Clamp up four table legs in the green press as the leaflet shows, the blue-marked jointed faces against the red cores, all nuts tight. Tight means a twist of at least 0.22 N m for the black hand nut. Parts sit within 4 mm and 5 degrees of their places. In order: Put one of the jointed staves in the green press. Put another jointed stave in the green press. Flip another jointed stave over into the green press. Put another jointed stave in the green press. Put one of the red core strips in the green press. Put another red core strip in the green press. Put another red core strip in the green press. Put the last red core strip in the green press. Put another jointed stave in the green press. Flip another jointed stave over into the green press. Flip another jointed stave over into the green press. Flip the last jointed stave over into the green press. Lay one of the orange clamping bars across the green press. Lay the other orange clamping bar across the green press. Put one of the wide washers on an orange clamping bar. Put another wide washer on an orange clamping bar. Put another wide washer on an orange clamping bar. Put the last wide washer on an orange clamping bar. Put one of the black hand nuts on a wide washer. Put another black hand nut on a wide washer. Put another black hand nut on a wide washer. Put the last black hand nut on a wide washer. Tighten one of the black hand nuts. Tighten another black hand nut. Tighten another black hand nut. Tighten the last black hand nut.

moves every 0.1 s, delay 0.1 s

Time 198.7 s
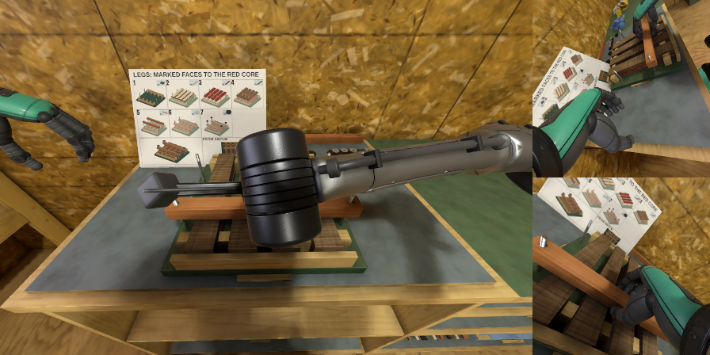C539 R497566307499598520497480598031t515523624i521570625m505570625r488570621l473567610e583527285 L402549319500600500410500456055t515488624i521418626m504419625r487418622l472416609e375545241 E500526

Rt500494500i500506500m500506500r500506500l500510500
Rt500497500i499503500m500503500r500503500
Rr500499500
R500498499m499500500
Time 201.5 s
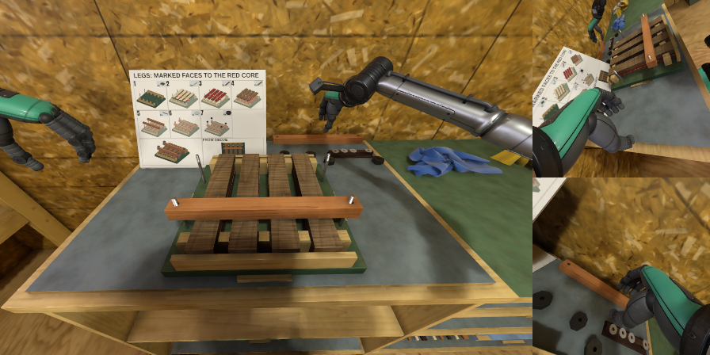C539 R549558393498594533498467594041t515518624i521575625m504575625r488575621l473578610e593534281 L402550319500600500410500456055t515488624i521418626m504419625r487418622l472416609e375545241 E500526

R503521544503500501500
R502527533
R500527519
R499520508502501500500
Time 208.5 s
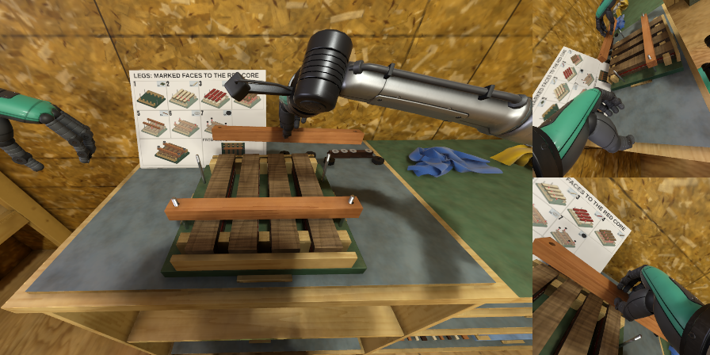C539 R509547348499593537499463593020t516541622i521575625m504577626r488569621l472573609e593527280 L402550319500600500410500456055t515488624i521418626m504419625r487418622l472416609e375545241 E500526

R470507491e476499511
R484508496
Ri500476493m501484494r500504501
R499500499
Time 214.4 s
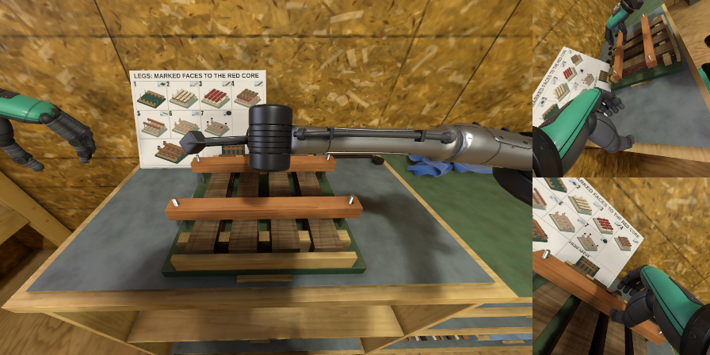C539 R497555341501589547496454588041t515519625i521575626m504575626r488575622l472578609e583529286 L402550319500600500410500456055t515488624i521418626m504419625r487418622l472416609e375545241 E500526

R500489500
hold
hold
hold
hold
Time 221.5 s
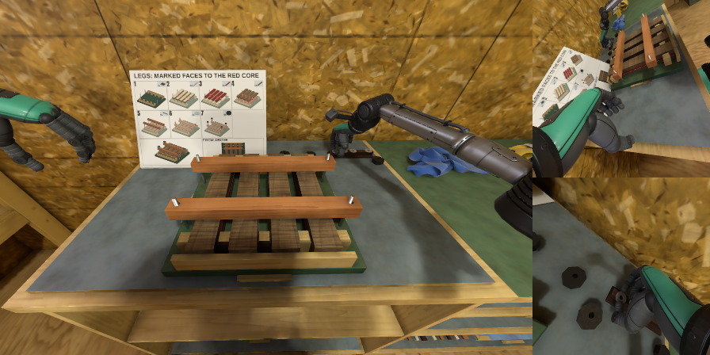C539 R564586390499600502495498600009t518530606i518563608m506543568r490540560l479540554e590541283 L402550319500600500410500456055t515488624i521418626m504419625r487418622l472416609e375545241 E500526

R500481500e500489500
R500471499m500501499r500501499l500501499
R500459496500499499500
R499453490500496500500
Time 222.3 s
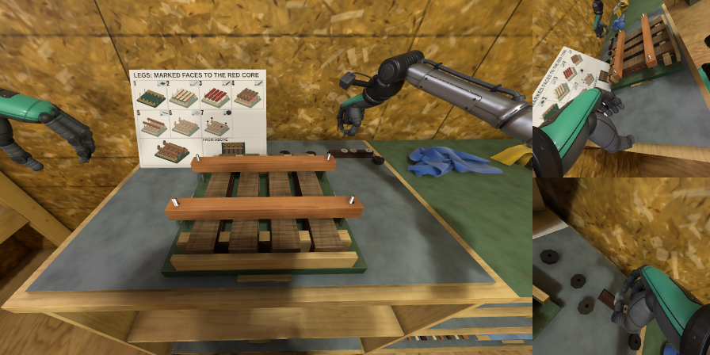C539 R563562380500600503484497599009t518530607i518563608m506544565r490542558l478541552e598533278 L402550319500600500410500456055t515488624i521418626m504419625r487418622l472416609e375545241 E500526

R490487449499480500500e528500474
R484490455499480500500e519502481
R477492464499480500500e511502488
R472495471498480500500e504500495
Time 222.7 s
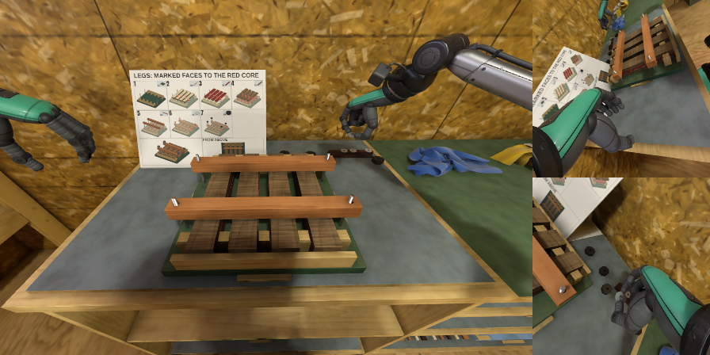C539 R559556360500600503459497591009t518530606i518563608m506544565r490542558l478541552e610532267 L402550319500600500410500456055t515488624i521418626m504419625r487418622l472416609e375545241 E500526

R468498476498480500500
R466498480499480500500
R472503484499484500500
R480506489499489501500
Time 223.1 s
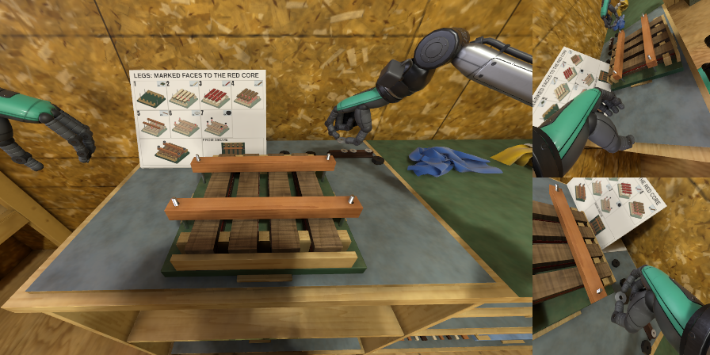C539 R546555350500600502436498577009t518530606i518563608m506544565r490542558l478541552e610532267 L402550319500600500410500456055t515488624i521418626m504419625r487418622l472416609e375545241 E500526

R489505494500494501500
R496502498
hold
hold
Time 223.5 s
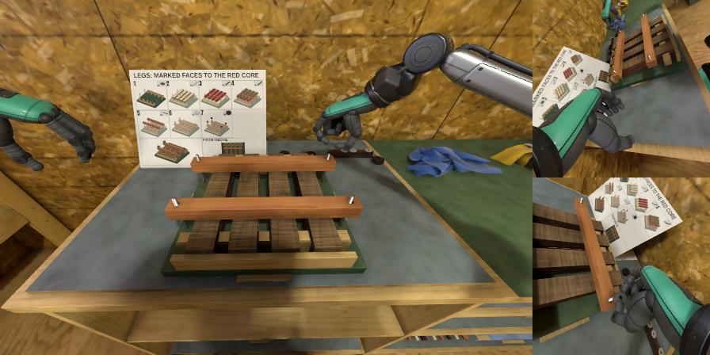C539 R541556347500600502428498569009t518530606i518563608m506544565r490542558l478541552e610534268 L402550319500600500410500456055t515488624i521418626m504419625r487418622l472416609e375545241 E500526

hold
R500500500499500500500
hold
R500500499498500501500
R500501499498500502500
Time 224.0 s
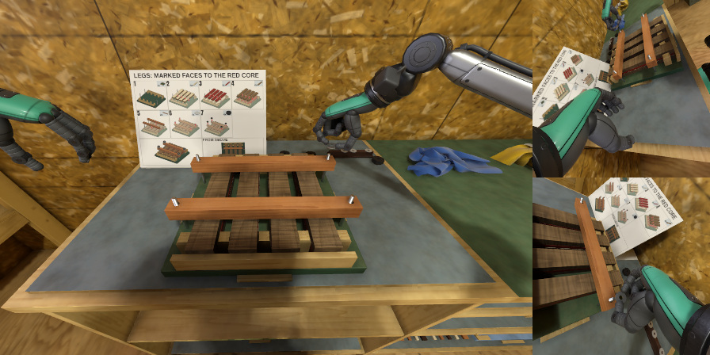C539 R541557347499600501428499570009t518530606i518563608m506544565r490542558l478541552e609534268 L402550319500600500410500456055t515488624i521418626m504419625r487418622l472416609e375545241 E500526

R499501499498500502500
R499501499497500502500
R499502499496500502500
R499504499495500503500
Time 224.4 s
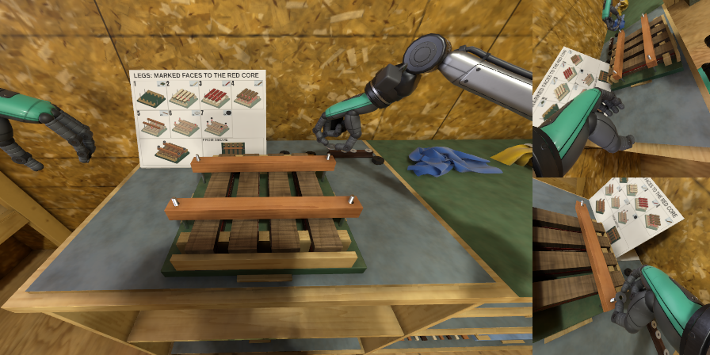C539 R540557347497600497428499570009t518530606i518563608m506544565r490542558l478541552e609534268 L402550319500600500410500456055t515488624i521418626m504419625r487418622l472416609e375545241 E500526

R499504499495500503500
R500505499
R500505499
R500505500
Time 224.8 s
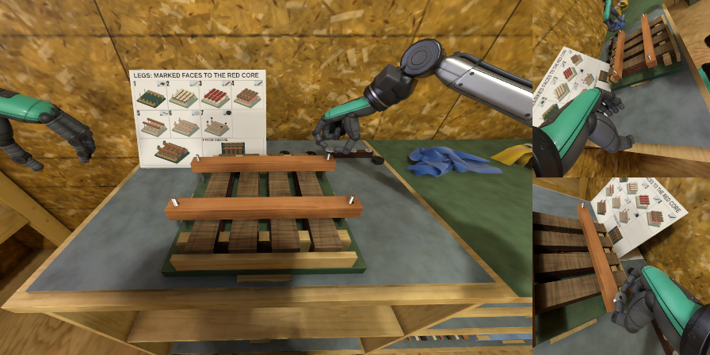C539 R540559346494599492428501570009t518530606i518563608m506544565r490542558l478541552e609535269 L402550319500600500410500456055t515488624i521418626m504419625r487418622l472416609e375545241 E500526

R500505500
R500505500
R500505499
R500505499
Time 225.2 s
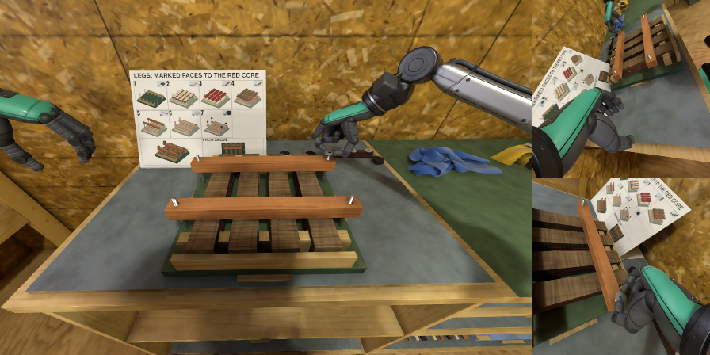C539 R540561346494600492428501570009t518530606i518563608m506544565r490542558l478541552e609536269 L402550319500600500410500456055t515488624i521418626m504419625r487418622l472416609e375545241 E500526

R500505499
R500505500
R500505500
R500505500
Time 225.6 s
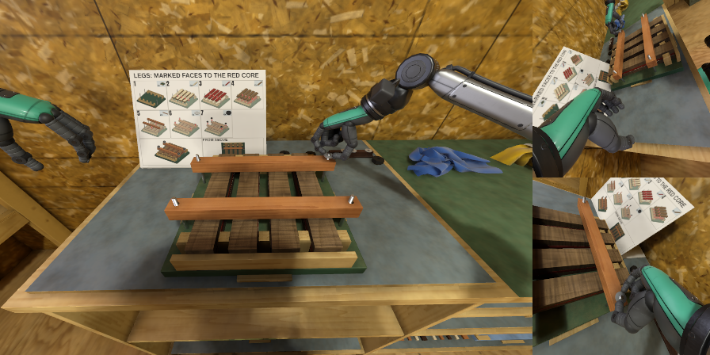C539 R540564346494599492428501570009t518530606i518563608m506544565r490542558l478541552e609537269 L402550319500600500410500456055t515488624i521418626m504419625r487418622l472416609e375545241 E500526

R500504499
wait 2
R500500500
hold
Rt500501499i500498499
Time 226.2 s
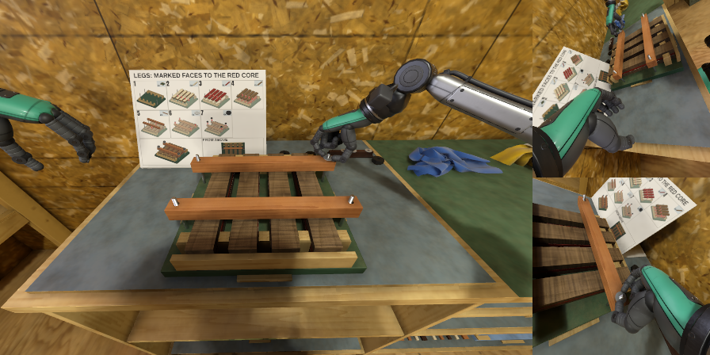C539 R540565346494600492428501570009t518530606i518563608m506544565r490542558l478541552e609537268 L402550319500600500410500456055t515488624i521418626m504419625r487418622l472416609e375545241 E500526

Rt499500500i500499500
Rt500499500i500501500
R501499500t500498500i500502500
Rt500497500i500503500
R500498500t499494500i499506500m500499503r500500502l500500502
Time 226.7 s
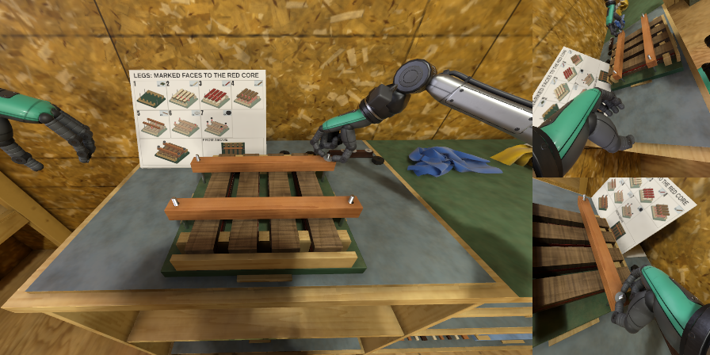C539 R540565346494600492428501569010t518529606i518564608m506544565r490542558l478541552e609537268 L402550319500600500410500456055t515488624i521418626m504419625r487418622l472416609e375545241 E500526

R500494499i499506500m500499505r500498503l500499504
R500486499m500500506r500497504e499492501
R506479503500502500500m500500506r500498503l501498503
R517476508501507499500r500500502l501499503
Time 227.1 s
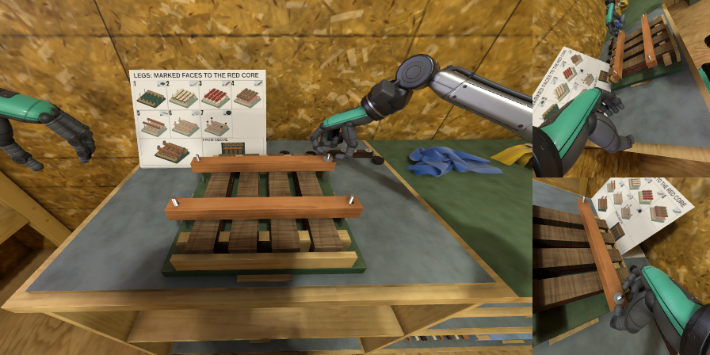C539 R540563346494600492428501570019t517523606i517570608m506543570r490540561l478540556e609536268 L402550319500600500410500456055t515488624i521418626m504419625r487418622l472416609e375545241 E500526

R530479513501512499500r500500502
R541487517501516498500m500500501l500500502
R544494521502518498500r500500502
R541500524502518498500r500501501
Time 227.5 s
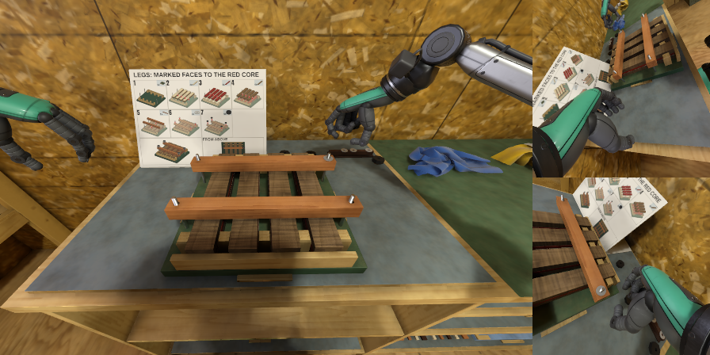C539 R551554351494600494439501579019t517523606i517571608m506543574r490539564l479539559e611533267 L402549319500600500410500456055t515488624i521418626m504419625r487418622l472416609e375545241 E500526

R535505530502518498500e498496501
R529510536502518497500r500501501
R521515541502518497500
R513521545502517498500
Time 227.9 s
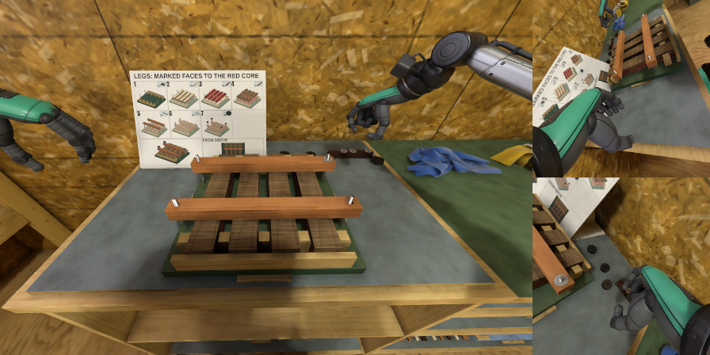C539 R566556363495600498462500592019t517523606i517571608m506543574r491540565l479539559e610532268 L402550319500600500410500456055t515488624i521418626m504419625r487418622l472416609e375545241 E500526

R507524548502516498500
R505526548502516498500
R503529541502514498500
R502534531502511498500
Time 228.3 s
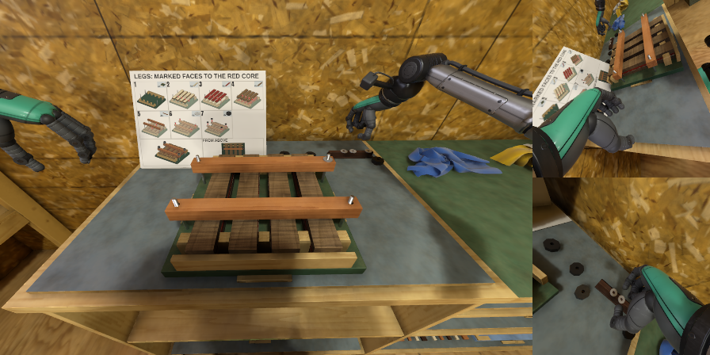C539 R572567384497600500487500599019t517523606i517571608m506543574r490540566l479539560e595535280 L402550319500600500410500456055t515488624i521418626m504419625r487418622l472416609e375545241 E500526

R501534519502506498500
R500527509502503499500e495508504
R500516503
R500507501
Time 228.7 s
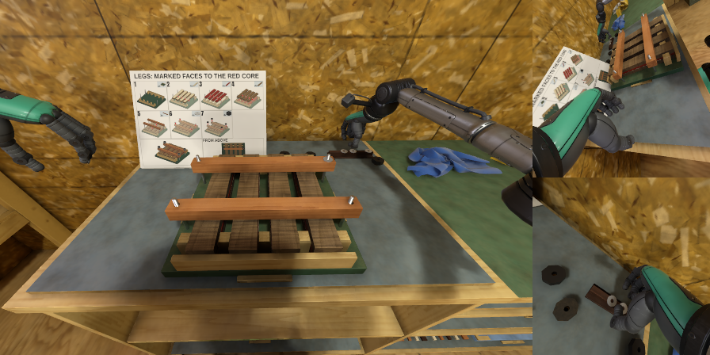C539 R572578391499600501494499600019t517523606i517571608m506543574r490540566l479539560e590538283 L402550319500600500410500456055t515488624i521418626m504419625r487418622l472416609e375545241 E500526

R499501500
hold
hold
hold
